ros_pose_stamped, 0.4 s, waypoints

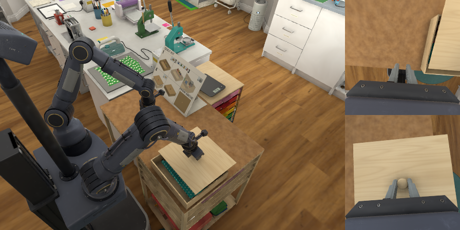R 512 -262 117, 38 0 -93, 0 -100 0, 27. L 423 12 197, 0 0 -100, 0 -100 0, 19. Base. Camera 8 -716 1156, 41 53 -74, 79 -61 0
right_pose: {position: {x: 0.5122, y: -0.2621, z: 0.1174}, orientation: {x: 0.981, y: -0.002, z: 0.193, w: 0.001}}
right_gripper: {position: 0.0271}
left_pose: {position: {x: 0.4230, y: 0.0124, z: 0.1971}, orientation: {x: 1.000, y: -0.002, z: 0.000, w: 0.002}}
left_gripper: {position: 0.0187}
base: {forward: 0.0000, left: 0.0000, turn_left: 0.000}

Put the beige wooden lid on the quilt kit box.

right_pose: {position: {x: 0.4626, y: -0.2641, z: 0.1054}, orientation: {x: 0.982, y: -0.002, z: 0.189, w: 0.002}}
right_gripper: {position: 0.0005}
left_pose: {position: {x: 0.4238, y: 0.0119, z: 0.1965}, orientation: {x: 1.000, y: -0.005, z: -0.001, w: 0.001}}
base: {forward: 0.0000, left: 0.0001, turn_left: 0.000}
